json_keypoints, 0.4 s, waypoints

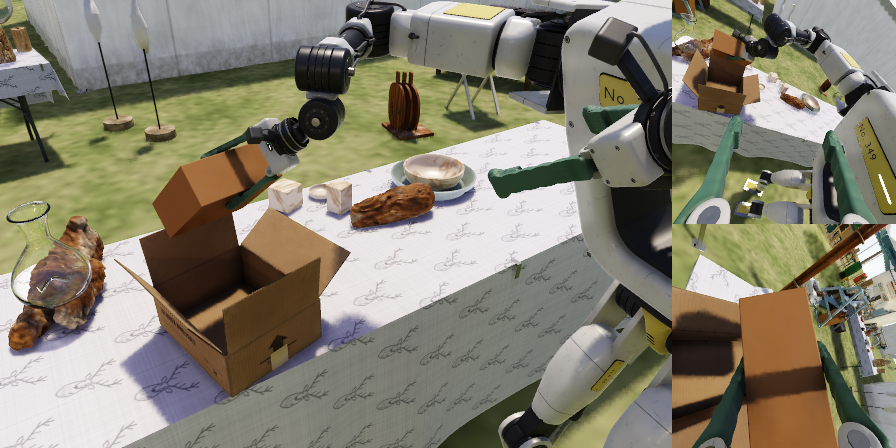R 683 -436 419, 74 -38 -56, 28 -59 76, 90. L 362 72 637, -6 -88 -46, -92 -13 37, 124. Camera 749 485 856, -27 -81 -52, -95 32 -1
{"right": {"points": [594.2, -391.0, 486.6, 667.2, -403.7, 377.2, 698.0, -468.5, 461.0]}, "left": {"points": [368.7, 178.3, 692.3, 295.3, 62.8, 663.1, 428.0, 81.4, 610.5]}}

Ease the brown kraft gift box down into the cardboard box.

{"right": {"points": [602.8, -383.3, 450.5, 677.4, -399.3, 344.7, 705.6, -458.8, 423.0]}, "left": {"points": [366.5, 177.6, 693.5, 293.1, 62.2, 664.2, 426.0, 80.7, 612.0]}}
